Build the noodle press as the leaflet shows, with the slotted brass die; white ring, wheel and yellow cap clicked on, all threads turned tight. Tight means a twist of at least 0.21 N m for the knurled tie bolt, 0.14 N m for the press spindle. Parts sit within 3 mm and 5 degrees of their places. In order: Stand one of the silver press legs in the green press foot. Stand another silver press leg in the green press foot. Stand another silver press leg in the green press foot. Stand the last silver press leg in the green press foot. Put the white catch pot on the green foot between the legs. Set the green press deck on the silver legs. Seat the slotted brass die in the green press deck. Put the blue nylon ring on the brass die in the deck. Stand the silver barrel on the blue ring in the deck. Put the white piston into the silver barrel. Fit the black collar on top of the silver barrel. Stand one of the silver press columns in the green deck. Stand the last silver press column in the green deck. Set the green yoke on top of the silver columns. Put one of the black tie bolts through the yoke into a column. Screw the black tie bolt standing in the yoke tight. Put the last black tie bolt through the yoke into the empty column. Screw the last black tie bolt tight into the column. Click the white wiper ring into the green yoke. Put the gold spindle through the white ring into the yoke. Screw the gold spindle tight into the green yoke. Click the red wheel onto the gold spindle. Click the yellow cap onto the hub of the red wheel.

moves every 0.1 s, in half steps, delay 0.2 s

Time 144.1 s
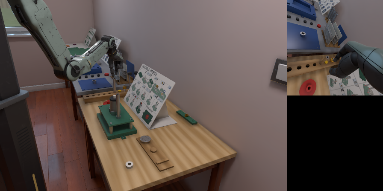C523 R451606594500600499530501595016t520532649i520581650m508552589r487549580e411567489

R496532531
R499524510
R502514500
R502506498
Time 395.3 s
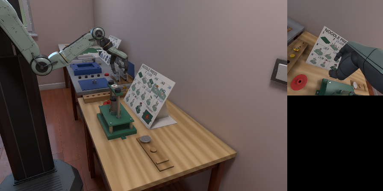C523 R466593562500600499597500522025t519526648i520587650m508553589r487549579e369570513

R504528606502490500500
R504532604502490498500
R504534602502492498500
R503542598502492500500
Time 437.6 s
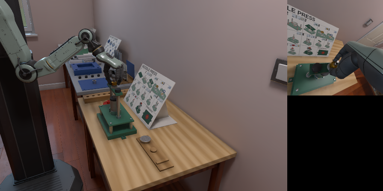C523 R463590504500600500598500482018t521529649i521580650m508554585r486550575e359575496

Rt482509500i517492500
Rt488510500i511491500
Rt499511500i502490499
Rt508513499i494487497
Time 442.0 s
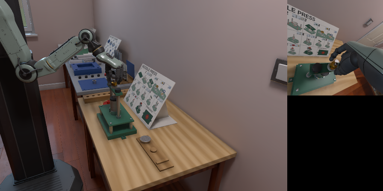C523 R463590504500600500598500482003t501540649i539569650m508554585r486550575e359575496

Rt513508500i494491497
Rt513508499i494491496
Rt514508499i493491496
Rt514509497i492491495
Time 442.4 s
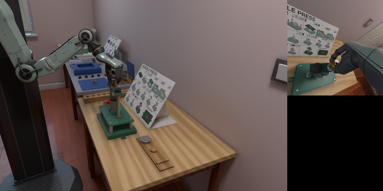C523 R463590504500600500598500482002t505540649i536569650m508554585r486550575e359575496

Rt515510497i492490495
Rt516512496i493489495
Rt515514496i494488496
Rt513516496i495487496
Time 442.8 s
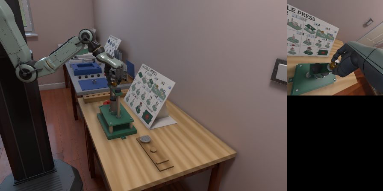C523 R464590504500600500598500482011t512534649i528574650m508554585r486550575e359575496

Rt511517496
Rt504499500i498503500
Rt502496499i499505500
R500500502t500496499i500505499
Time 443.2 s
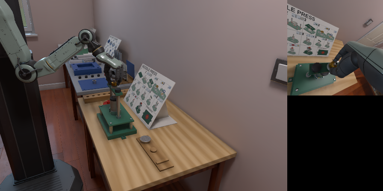C523 R463590504500600500598500482014t520532649i521576650m508554585r486550575e358575496

Rt494498500i506502500
Rt486503500i514498500
Rt482508500i517493500
Rt486510500i513491500
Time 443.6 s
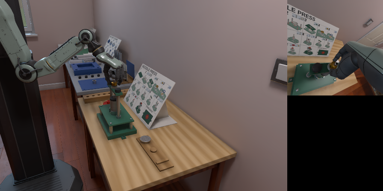C523 R463590504500600500598500482019t514529649i528580650m508554585r486550575e359575496

Rt496511500i504490499
Rt506513499i495488497
Rt512514499i492486496
Rt513508500i493490497
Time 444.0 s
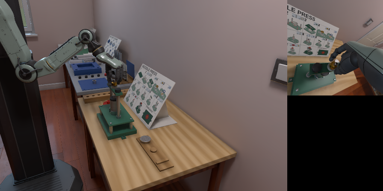C523 R463590504500600500598500482001t502541649i538568649m508554585r486550575e359575496

Rt513508499
Rt513508499i493491496
Rt514509498i493490496
Rt515510497i492490495
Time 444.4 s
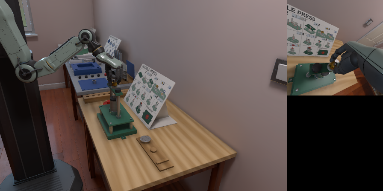C523 R464590504500600500598500482004t505539649i535569650m508554585r486550575e359575496

Rt515512496i492490495
Rt515514496i493489495
Rt514515495i495487495
Rt512516495i498486496
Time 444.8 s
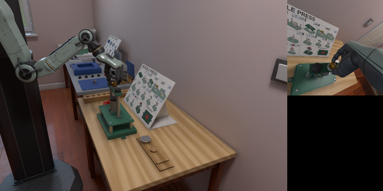C523 R464590504500600500598500482012t514533649i525575650m508554585r486550575e358575496

Rt505500499i497502500
Rt503497499i499505500
Rt501496500i499505500
R500500502t496497500i503503500
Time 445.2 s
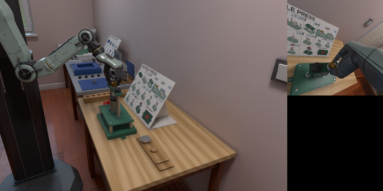C523 R463590504500600500598500482016t521531649i521578650m508554585r486550575e358575496

Rt488501500i510500500
Rt482506500i516494500
Rt484510500i516491500
Rt492510500i508491499
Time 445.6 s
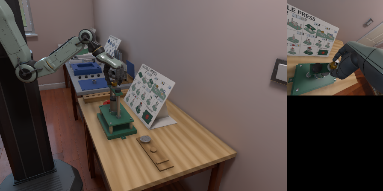C523 R463590504500600500598500482017t509531649i531579650m508554585r486550575e358575496

Rt503512500i499489498
Rt510514499i492486496
Rt511513498i492487496
Rt513508500i494490497
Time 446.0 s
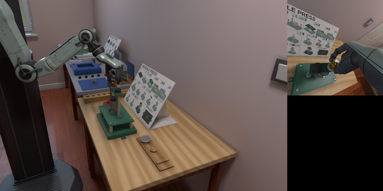C523 R463590504500600500598500482001t503541649i538568649m508554585r486550575e358575496

hold
Rt513508499i494490496
hold
Rt512510498i493490496
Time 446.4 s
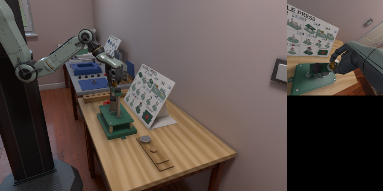C523 R463590504500600500598500482003t505539649i536569650m508554585r486550575e358575496

Rt513511498i494490496
hold
Ri495489495
Rt511513497
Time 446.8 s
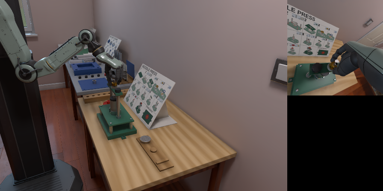C523 R464590504500600500598500482008t508536649i532572650m508554585r486550575e358575496

Rt504511497i498491496
Rt499502499i502499499
Rt496497499i504504500
Rt498496499i501505500
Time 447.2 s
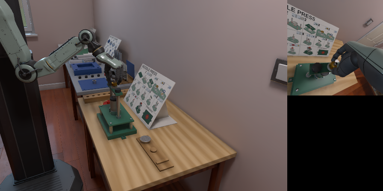C523 R463591504500600500598500482010t510535649i532573650m508554585r486550575e358575496

Rt503496500i496505500
Rt508496500i491504500
Rt510497500i490503500
Rt499500500i501500500
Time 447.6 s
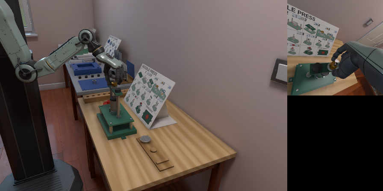C523 R463590504500600500598500482017t512530649i528579650m508554585r486550575e358575496

Rt499501500i500501500m500499502r500499502
Rt503501500i496502500m500499504r500499504
Rt506500500i495503500m500499504r500499504
Rt504506500i496499500
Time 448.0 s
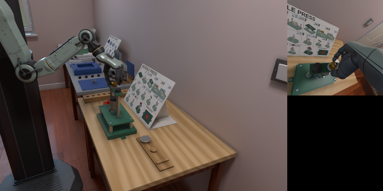C523 R463590504500600500598500482018t515530649i524581650m508553587r487549577e358575496

Ri498497500
Rt501500500
Ri500496500
Ri501496500
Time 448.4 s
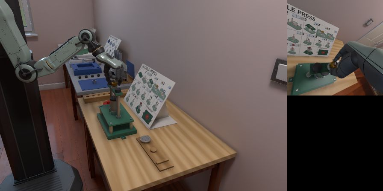C523 R463590504500600500598500482015t519532649i520580650m508552589r487548580e358575496

Ri500496500
Ri500496500
Rt500503500i500499500
Rt501508499i501495499m500500498r500500498
Rt501511497i501492497m500500496r500500496
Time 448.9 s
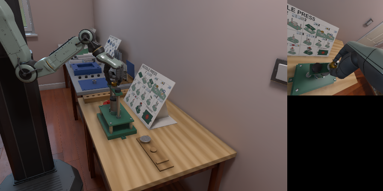C523 R463590504500600500598500482014t519531649i521577650m508552589r487548580e359575496

Ri501491497
Rt501511497i502489497m500500496r500500496
Rt501511498m500500496r500500497
Rm500500496r500500497
Rm500500496r500501497
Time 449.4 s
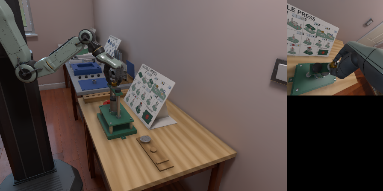C523 R463591504500600500598500482012t519533648i521576650m508553584r487548575e358575496

hold
Rm500500496r500501497
hold
Rm500501497r500501497
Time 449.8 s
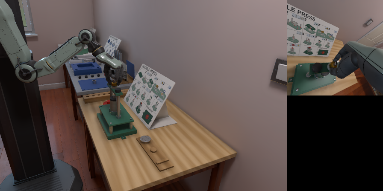C523 R463590504500600500598500482012t519533649i521576650m508553580r487549571e358575496

hold
hold
Rr500501499
hold
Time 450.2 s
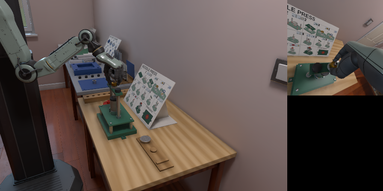C523 R463590504500600500598500482013t519533649i521576650m508554576r486550568e358575496

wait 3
Rt501505499i501495499m500500501r500500501
Rt500496500i500504500m500500503r500499502
Rt498496500i502504500m500500504r500499503
Rt492498500i508502500r500499503
Rt485503500i514497500m500500502r500500503
Rt483508500i515492500m500500502r500500502
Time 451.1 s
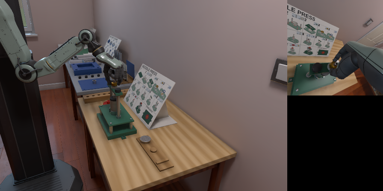C523 R463590504500600500598500482018t516529649i525579650m508554580r487550570e358575496

Rt489510500i510491500
Rt499510500i502491499m500500502r500500501
Rt506511500i495490498
Rt510511499i493489497r500500501
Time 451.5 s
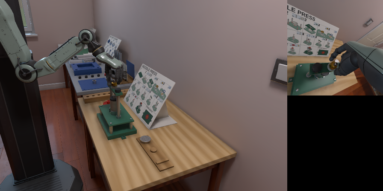C523 R463590504500600500598500482004t501539649i540570650m508553582r486550572e358575496

Rt510506500i494492498m500500501
Rt510505499i494493497r500499501
Rt511505499i494493497
Rt512506498i493493496r500500501
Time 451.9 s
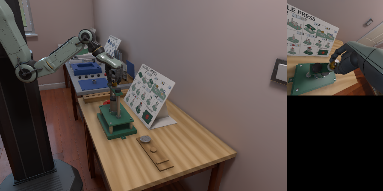C523 R463590504500600500598500482003t504540649i536569650m508553583r486550573e358575496

Rt513507498i493493496m500500501
Rt513508497i492493496
Rt513509497i493492496
Rt512511497i494490497
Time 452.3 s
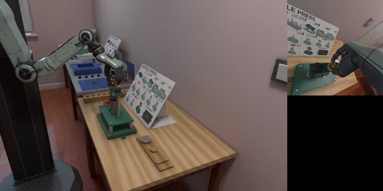C523 R464591504500600500598500482010t512534649i529574650m508553584r486550574e358575496

Rt510512497
Rt504499500i497502500
Rt502496500i498504500
Rt501496500i499505500
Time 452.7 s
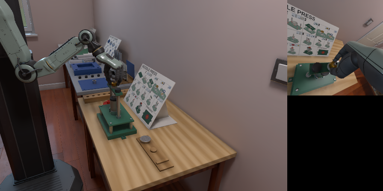C523 R463591504500600500598500482013t520532649i521576650m508553584r486550574e358575496

Rt495498500i505503500
Rt487502500i512499500
Rt482507500i517493500
Rt484509500i514490500
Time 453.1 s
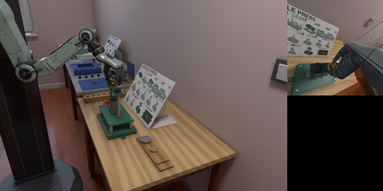C523 R463590504500600500598500482018t515529649i526580650m508553584r486550574e358575496

Rt493510499i506490499
Rt504511499i498490498
Rt509512499i493489497
Rt511506500
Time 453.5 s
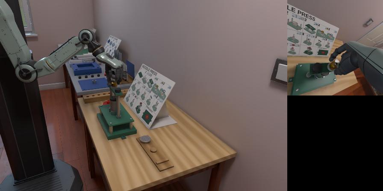C523 R463590504500600500598500482001t501541648i539568649m508553584r486550574e358575496

Ri494493498
Rt511505499i494493497
Rt511506499i493493497
Rt512506498i493493496
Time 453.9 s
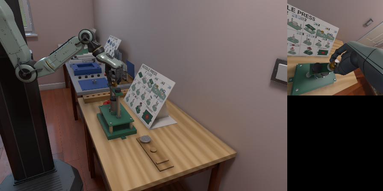C523 R463590504500600500598500482004t505539649i535569650m508553584r486550574e358575496

Rt513507498i492493497
Rt514509497i493492496
Rt513510497i494491497
Rt511512497i496490497
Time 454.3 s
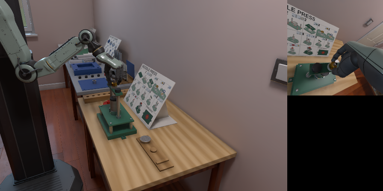C523 R464591504500600500598500482011t513534649i527574650m508553584r486550574e358575496

Rt505500500i496501500
Rt503498500i498503500
Rt502496500i499505500
Rt498497500i502503500
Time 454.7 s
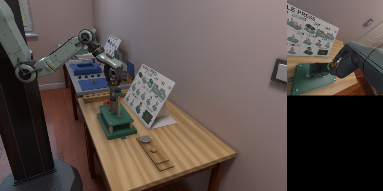C523 R463590504500600500598500482015t520531649i521577650m508553584r486550574e358575496

Rt490500500i509501500
Rt483505500i515495500
Rt482509499i516491499
Rt490510499i510491499
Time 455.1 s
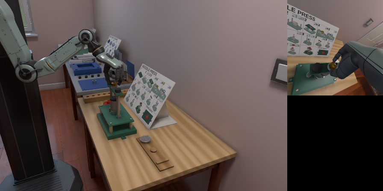C523 R463590504500600500598500482017t510530649i530579651m508553584r486550574e358575496

Rt500510500i501491499
Rt507511500i494489498
Rt510511499i493489497
Rt510506500i495493498
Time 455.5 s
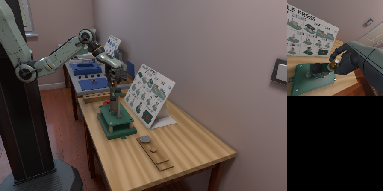C523 R463590504500600500598500482001t502541649i538568650m508553584r486550574e358575496

Rt511505499i495493497
Rt512505499i494494497
Rt512506499i492494497
Rt513506498i492494497
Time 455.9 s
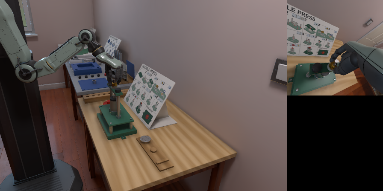C523 R463590504500600500598500482004t506539649i535569650m508553584r486550574e358575496

Rt514507498i492493497
Rt515508498i493492497
Rt515510498i494491497
Rt515511498
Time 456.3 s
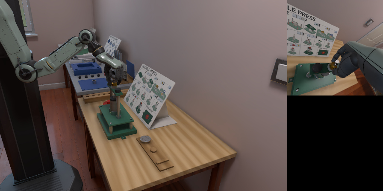C523 R464591504500600500598500482010t510534648i526574650m508553584r486550574e358575496

Rt509498500i498503500
Rt507494500i499506500
Rt504495500
Rt494498500i505502500
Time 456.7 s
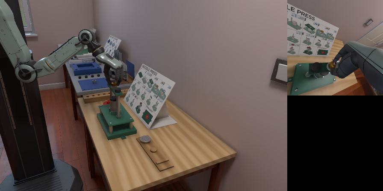C523 R463590504500600500598500482016t520531649i521578650m508553584r486550574e358575496

Rt486503500i513497500
Rt482508500i517493500
Rt486510500i513491500
Rt496510500i505491499
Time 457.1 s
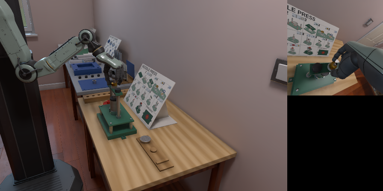C523 R463590504500600500598500482014t506531649i534577650m508553584r486550574e358575496

Rt505511500i497489498
Rt510511499i493488497
Rt510507500i494492498
Rt510506499i494493497
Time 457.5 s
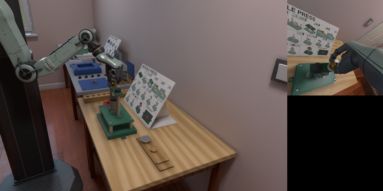C523 R463590504500600500598500482000t503541649i538567650m508553584r486550574e358575496

Rt511505499i494494497
Rt513505499i493494497
Rt515505499i492495497
Rt517506499i492495497
